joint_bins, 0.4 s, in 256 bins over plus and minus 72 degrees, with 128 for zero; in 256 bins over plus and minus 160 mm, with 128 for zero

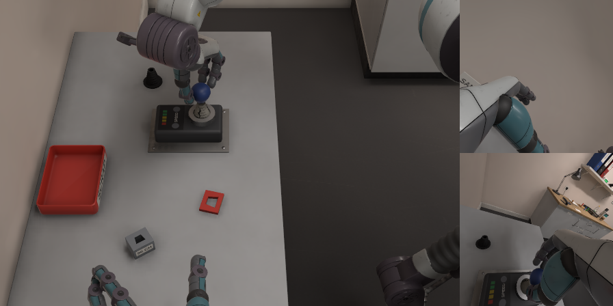R joints -23 132 29 117 -76 91 2, 544 -397 133, 1 -1 -100, -65 -76 0, 44, tips 21 25 153, 29 90 155, 6 90 155. L joints 37 22 -1 122 75 -43 41, 677 99 271, 15 -99 -6, -96 -13 -25, 119, tips 21 13 152, 30 -130 154, 6 -130 154. Torso joints 437. Camera 639 527 1050, -11 -62 -78, -98 18 0

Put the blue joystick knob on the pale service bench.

128 128 128 128 128 128 128 73 128 128 128 128 122 128 128 122 128 128 128 128 128 128 128 128 255 128 128 128 128 128 128 128 128 128 128
